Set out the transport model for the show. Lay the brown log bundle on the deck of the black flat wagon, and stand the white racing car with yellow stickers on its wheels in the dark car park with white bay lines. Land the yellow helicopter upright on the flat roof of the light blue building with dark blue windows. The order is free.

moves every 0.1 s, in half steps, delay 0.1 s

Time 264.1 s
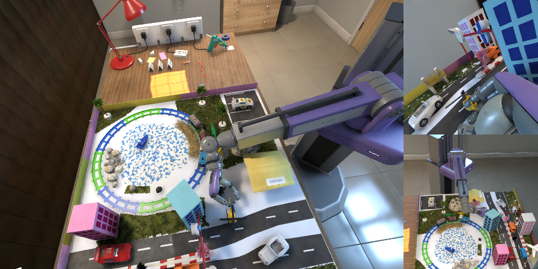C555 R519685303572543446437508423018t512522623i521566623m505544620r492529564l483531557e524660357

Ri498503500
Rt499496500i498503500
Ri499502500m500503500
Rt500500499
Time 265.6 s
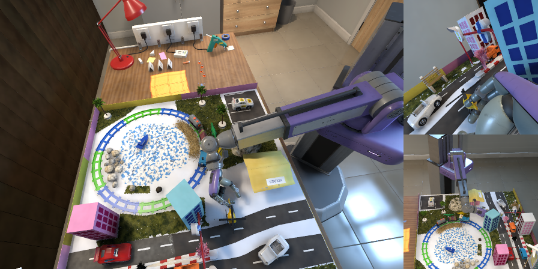C555 R519685303571548449437512423026t511516622i521568623m505546620r492529564l483531557e524656356

R497494502519500505500i499500500m500499499
R490496506i499500500
R484498512505500502500
R478498517505500502500i499500500
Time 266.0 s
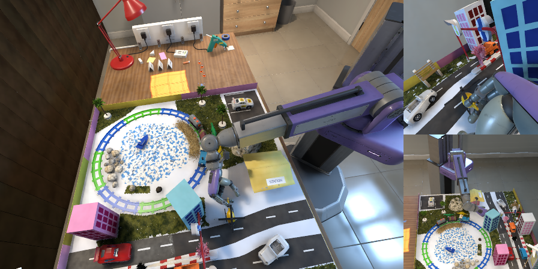C555 R518684304570554453437516424026t511516622i521567623m505546620r492529564l483531557e523652355

R475498521505500502500
R471494521511502503500i499501500
R471492521516502505500
R481494515514500504500
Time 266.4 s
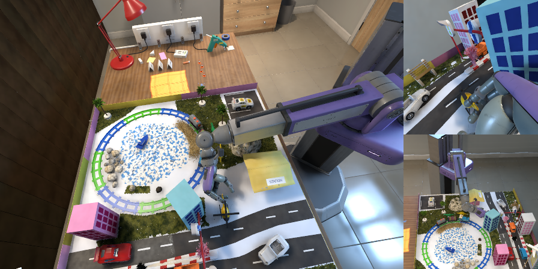C555 R512684308569558456436520426026t511516622i522567623m505546620r492529564l483531557e519649357

Ri499501500
hold
Rm500498499
hold
R500498500493500499500i499501500
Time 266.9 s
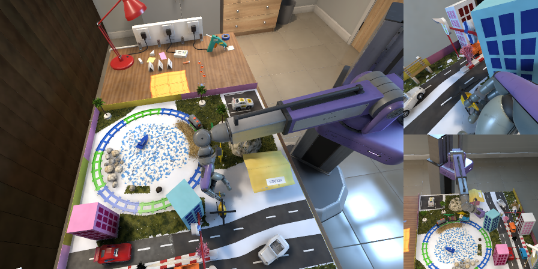C555 R511684309568560458436521426026t511516622i522567623m505545620r492529564l483531557e518648357

R499498503480500497500
R500498504469500494500m500499500
R500498504465500495500i500501500
R501500502472500495500
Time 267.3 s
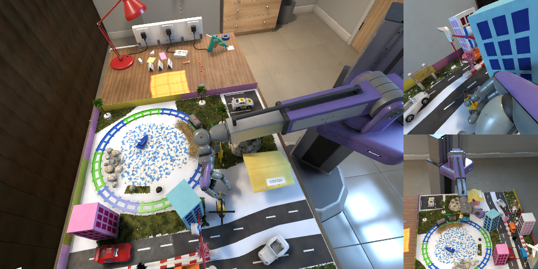C555 R511683309570550449437510423025t511516622i521568623m505544619r492529564l483531557e517655361

Ri500499500
Rm500501500
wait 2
Rm500499499
Rm500493495
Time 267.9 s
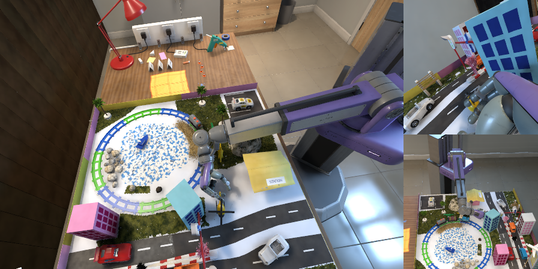C555 R511683309570546446437506423025t511516622i522568623m505544619r492529564l483531557e517657363

hold
Rm500493495
Rm500494495
Ri500501500
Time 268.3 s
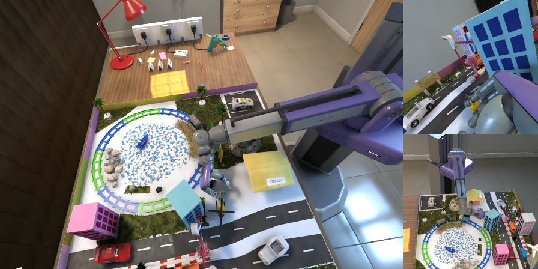C555 R511683309571546446437506423021t511516622i521567623m505536613r492529564l483531557e517657363

Rm500497497
Rm500498498
Rm500499498
Rm500499498
Rm500499498
Rm500499498
Rm500499498
R502500503502500503500m500499498
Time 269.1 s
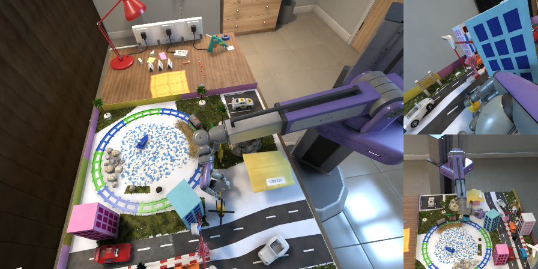C555 R511683309571546446437506423019t511516622i521568623m505531607r492529564l483531557e517657363

R499504507506500510500m500499498
R500508512511500515500m500499498
R496510514514500517500m500499498
R494508517518500520500m500499498
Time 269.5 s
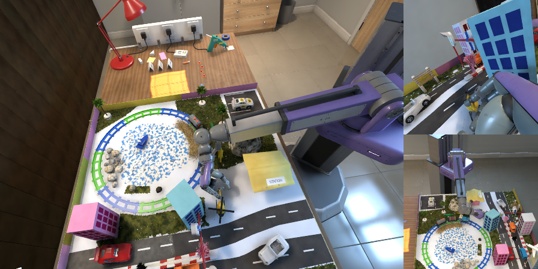C555 R510685311566554449436506423018t511516622i521568623m505530605r492529564l483531557e518655363

R489506518516500521500m500499498
R485502518516500521500m501499498
R480498518516500521500
R479494516519502521500
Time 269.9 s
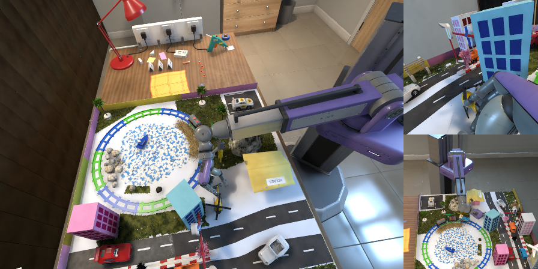C555 R507686315558568455436505424018t511516622i523569624m506530603r492529564l483531557e519650364

R482490513519502521500i499499500m500500499
R489488509516500516500
Ri499498500
Rm500501501
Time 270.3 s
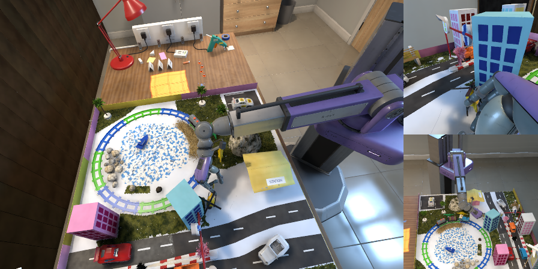C555 R504685317550578462435505424018t511516622i522568624m506530602r492529564l483531557e520645363

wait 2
Rm500501500
R502498503
R508498509
R513498518
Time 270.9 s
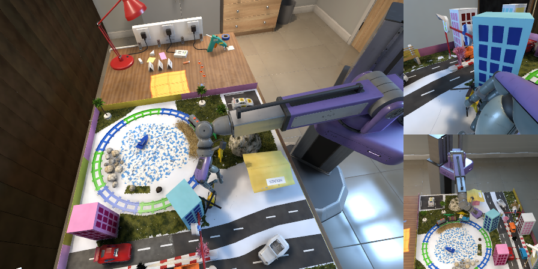C555 R505685318550578462435505424018t511516622i521568623m506530602r492529564l483531557e520644363

R520498528
R521498529i499500500m501499498
R519498526
R512500516
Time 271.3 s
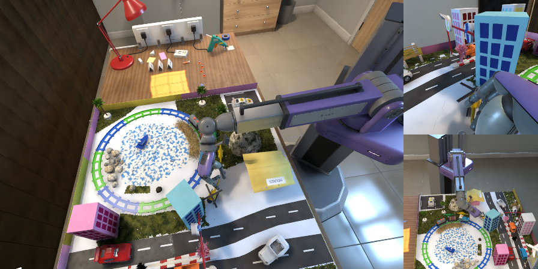C555 R508685323550578462435505425018t511516622i520567623m506530601r492529564l483531557e524644367

hold
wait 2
Rm499499497
Rm499498497
Rm499498497
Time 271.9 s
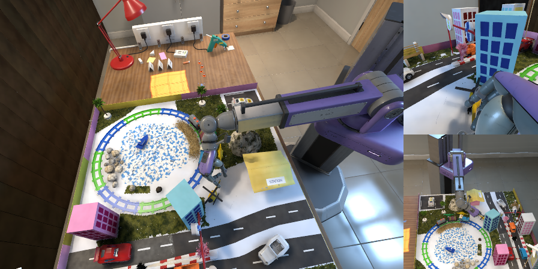C555 R509685324550578462435506424017t511516622i520567623m506528597r492529564l483531557e525645368

Rm499499497
hold
Rm500500498
Rm500499497
hold
Rm500500497
Rm500500498
Rm500500498
Rm500500497
hold
R501490502t504506500i503506500m500532528r499503513l499502514
R501478502t504503500i503510500m501543532
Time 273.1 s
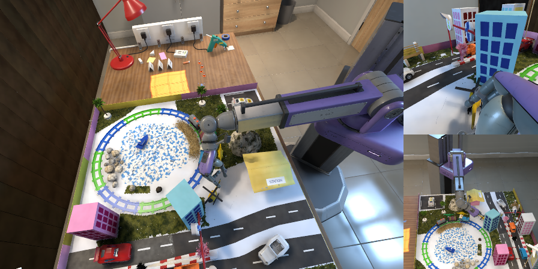C555 R509685324550578462435506424017t511516622i520567623m505527590r492529565l483531557e524644368

R504468495496498505500t504498500i503510500m501542526r499502511
R507464484491494512500t502492500i501511499m501528509r500501503l500500504
R510468473485488518500t501489500i501511499m501522503l500500502
R512474465482484524500t500489500i500512499m500519501l500500501
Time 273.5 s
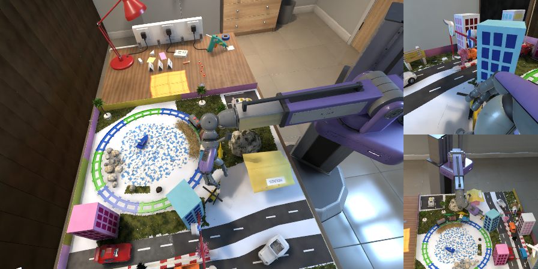C555 R509679322547579461436500423049t515514622i524580623m506575622r492532578l482532570e526640367

R514480464479480528500t500490500i500510499m500515500
R514486464480478530500
R513488467481478531500
R512492468483478530500
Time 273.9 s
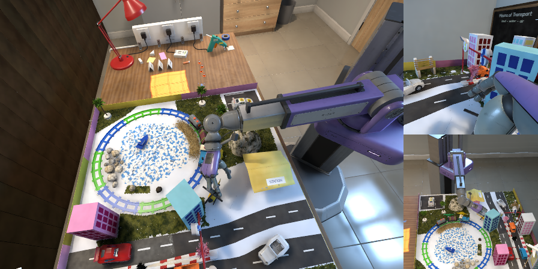C555 R511676315538581456450479416074t515503622i524592622m506592623r492532578l482532571e529641364

R511492471484476532500i500501500
R508494474486476531500
R506494478488476532500
R507496480491476533500
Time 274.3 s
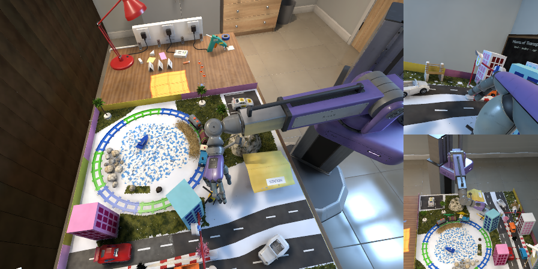C555 R513674309527584453469461413076t515502622i524593622m506593623r492532578l482532571e529643361

R505496481493474532500
R503496485495474532500
R500496488495474532500
R500498491497472531500
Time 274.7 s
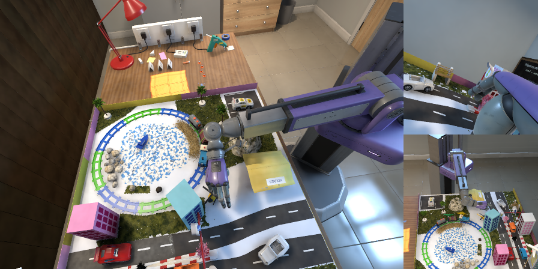C555 R513674306517587453494453412076t515502622i524593622m506593623r492532578l482532571e527642358

R499500494499472531500
R498500497502472531500
R496498500503472530500
R495498503505470529500
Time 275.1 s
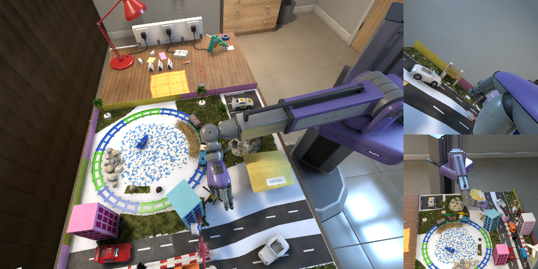C555 R512674305506589455521455413076t515502622i524593622m506593623r492532578l482532571e524640355

R492500507507470528500
R491500508507470528500
R486502512509468527500
R487502517510468526500
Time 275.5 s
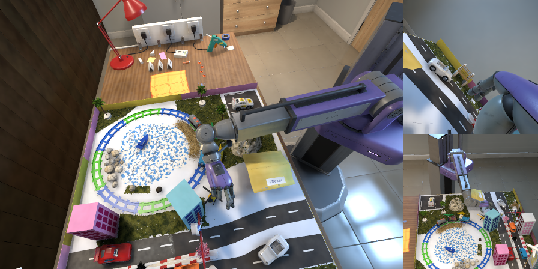C555 R510675306498591459546465418076t515502622i524593622m506593623r492532578l482532571e519637353

R484502521511468524500
R483502523513468523500
R481504527515466522500
R480506530516466521500
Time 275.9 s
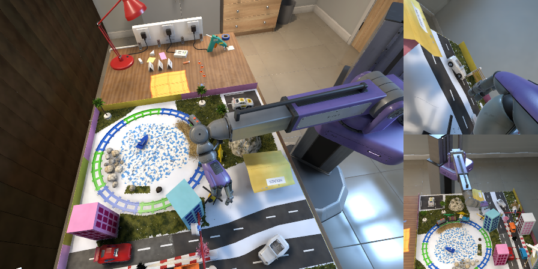C555 R507675310491593465567479429076t515502622i524593622m506593623r492532578l482532571e514633351

R478508531517468518500
R478510531515470514500
R482512529513474511500
R484516525510478510500
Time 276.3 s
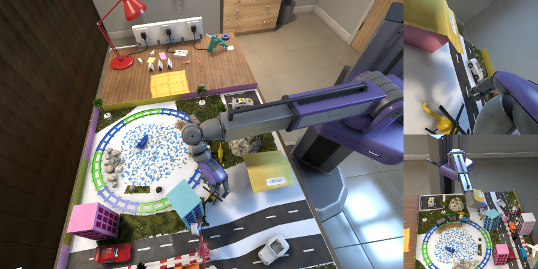C555 R502678316487595471582494444076t515502622i524593622m506593623r492532578l482532571e508631349

R491514517508486507500
R496508509
R499500503503498501500
hold
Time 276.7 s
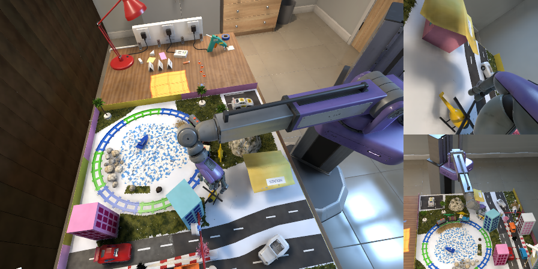C555 R500680319486596475587500451076t515502622i524593622m506593623r492532578l482532571e506631348

hold
R501522497
R500544496
R495552491500498500500
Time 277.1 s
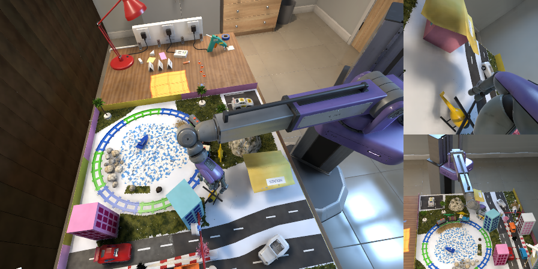C555 R500682319486596475587500451076t515502622i524593622m506593623r492532578l482532571e506635348

R493540488
R490528483
R491520480
R490514478
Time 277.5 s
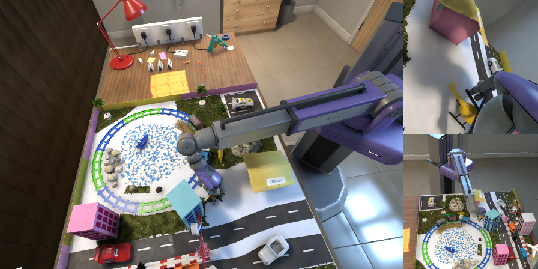C555 R499690316486596475588500452076t515502622i524593622m506593623r492532578l482532571e504641345

R493508479
R508504482
R524500486
R524498493
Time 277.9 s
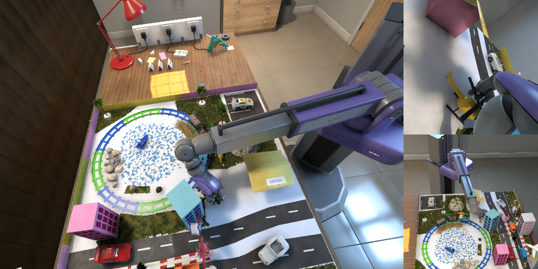C555 R498692312486596475587500452076t515502622i524593622m506593623r492532578l482532571e504642341

R512498498
hold
hold
Rt500503500i500498500m500496500
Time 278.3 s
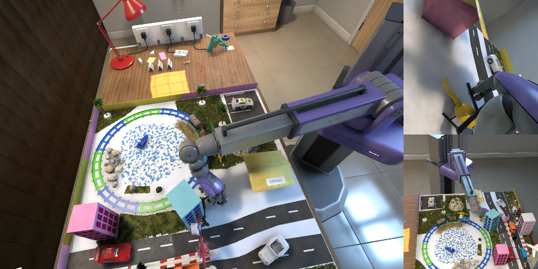C555 R501692311486596475587500452076t515502622i524593622m506593623r492532578l482532571e506642341

Rt500505500i500496501m500494500
Ri500495501
Rt500504500i500493500m500495500
Ri500495500m500495500
Rt500502500i500496500m500495500
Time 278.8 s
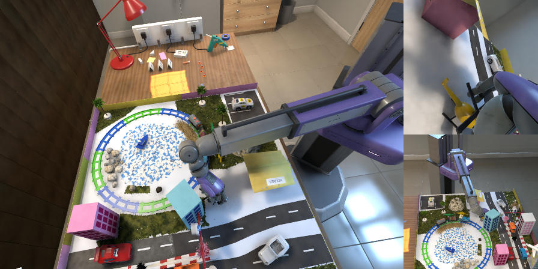C555 R501692312486596475587500452063t515508622i524586623m506586623r492532578l482532571e506642341

Rt500502500i500495500m500495500
Rt500503500i500494500m500495500
Rt499504500m500495500
Rt499504500i500495500m500495500
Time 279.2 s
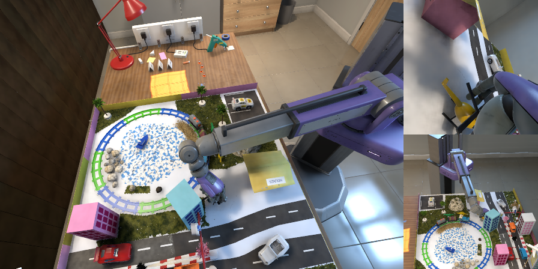C555 R501692312486596475587500452054t516511622i524580623m506580623r492532578l482532571e506642341

Rt500504500i500495500m500495500
Rt500504500i500495500m500496500
Rt500504500i500495500m500496500
Rt500504500i500495500m500496500
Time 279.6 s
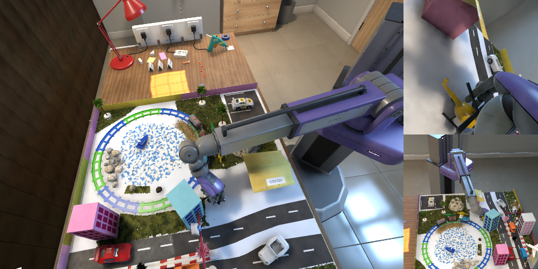C555 R501692312486596475587500452044t515515622i524574623m506574623r492532578l482532571e506642341

Rt500504500i500496500m500496500
Rt500504500i500496500m500496500
Rt500505500i500496500m500496500
Rt500505500i500496500m500496500
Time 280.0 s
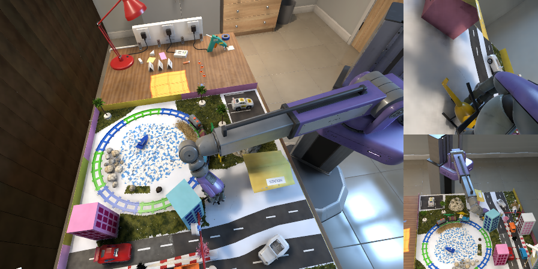C555 R501692312486596475587500452034t515520622i524569623m506569623r492532578l482532571e506642341

Rt500505500i500495500m500496500
Rt500505500i500495500m500496500
Rt500505500i500495499m500496500
Rt500501500i500499500m501500500
